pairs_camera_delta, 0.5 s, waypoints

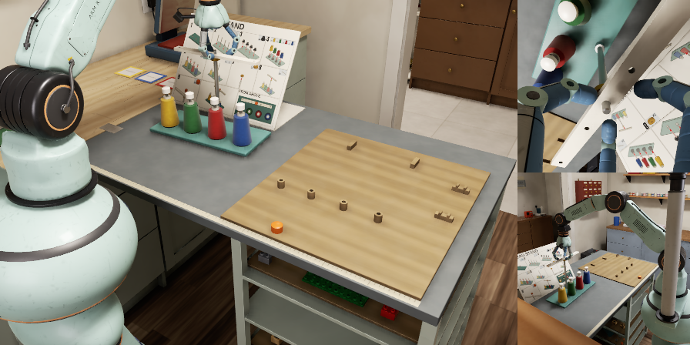R -125 -331 1441, 4 83 56, 49 -51 71, 47, tips 0 -16 135, 30 26 139, -30 25 139. Base. Camera 707, -2 -85 -53

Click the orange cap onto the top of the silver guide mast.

position x=+6 y=-15 z=-20 rotation rx=+0.0 ry=-0.4 rz=-0.3 grip=-1 thumb thumb_x=+0 thumb_y=-13 thumb_z=-2 index index_x=-3 index_y=-10 index_z=-7 middle middle_x=+4 middle_y=-10 middle_z=-7
